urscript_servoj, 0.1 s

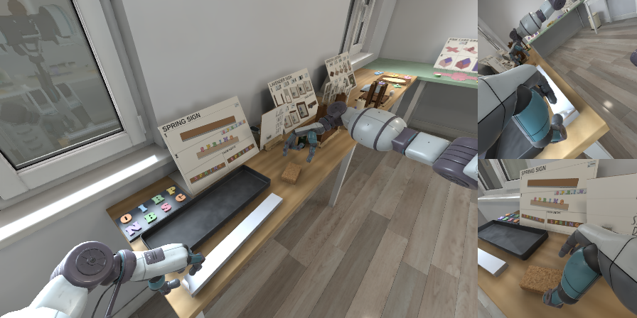R joints 53 46 -20 64 102 -76 -25, 728 -421 75, -29 60 -74, 90 44 0, 56, tips 22 6 153, 22 111 155, 9 55 93. L joints 53 57 -50 104 105 -60 -70, 561 200 44, -1 -21 -98, 4 98 -21, 13, tips 24 -35 133, 26 -82 135, 9 -54 93. Torso joints 485. Base. Camera 252 227 633, 66 -46 -60, -59 -81 -3
servoj([0.9225, 0.8032, -0.3411, 1.1256, 1.7722, -1.3331, -0.4296]) # right
rq_move(135) # right
set_thumb([0.022, 0.006, 0.153]) # right
set_index([0.022, 0.111, 0.155]) # right
set_middle([0.009, 0.055, 0.093]) # right
servoj([0.9324, 1.0014, -0.8778, 1.8157, 1.8310, -1.0415, -1.2176]) # left
rq_move(227) # left
set_thumb([0.024, -0.035, 0.133]) # left
set_index([0.026, -0.082, 0.135]) # left
set_middle([0.009, -0.054, 0.093]) # left
set_torso([0.485])
set_base([0.000, 0.000, 0.0000])

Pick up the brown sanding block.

set_middle([0.009, 0.054, 0.093]) # right
servoj([0.9232, 0.9854, -0.8833, 1.7959, 1.8241, -1.0408, -1.2390]) # left
set_thumb([0.024, -0.034, 0.133]) # left
set_index([0.025, -0.082, 0.135]) # left
set_middle([0.009, -0.054, 0.092]) # left
set_base([0.000, 0.000, -0.0002])
